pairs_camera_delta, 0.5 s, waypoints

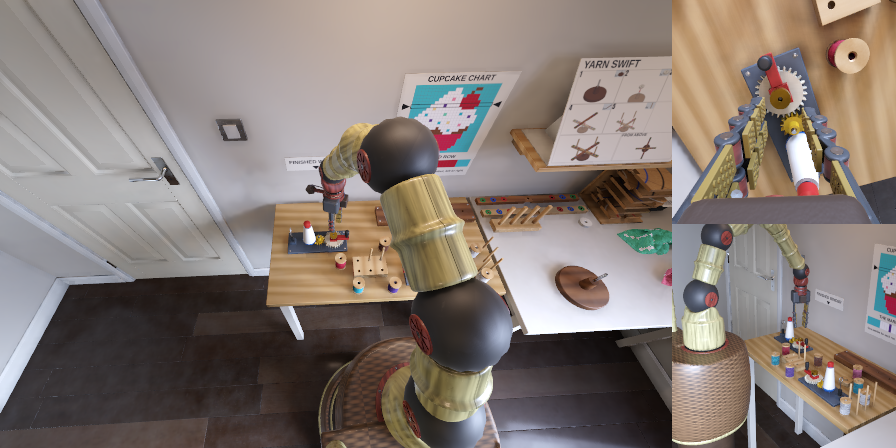R -8 -3 1009, 0 56 83, -26 80 -54, 37. Base. Camera 977, 0 -57 -82

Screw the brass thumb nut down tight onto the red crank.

position x=+13 y=-3 z=-67 rotation rx=-0.1 ry=-0.1 rz=+0.0 grip=+49 | base forward=+0 left=+0 turn_left=+0.0
